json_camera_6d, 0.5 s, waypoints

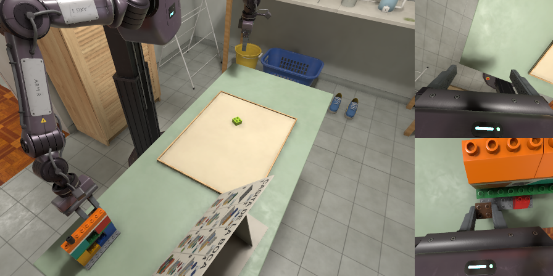R -355 237 785, 28 76 58, -52 63 -58, 31. L 195 -486 1286, -1 68 74, -22 72 -66, 110. Base. Camera 795, 1 -68 -74
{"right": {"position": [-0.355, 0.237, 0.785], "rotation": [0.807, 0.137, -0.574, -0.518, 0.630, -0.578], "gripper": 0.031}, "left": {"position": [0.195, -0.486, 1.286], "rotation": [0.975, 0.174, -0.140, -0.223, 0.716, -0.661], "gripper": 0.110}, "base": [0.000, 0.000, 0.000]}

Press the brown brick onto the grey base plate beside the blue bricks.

{"right": {"position": [-0.353, 0.253, 0.787], "rotation": [0.808, 0.136, -0.573, -0.519, 0.626, -0.582], "gripper": 0.001}, "left": {"position": [0.195, -0.487, 1.286], "rotation": [0.975, 0.174, -0.141, -0.223, 0.716, -0.662], "gripper": 0.110}, "base": [0.000, 0.000, 0.000]}
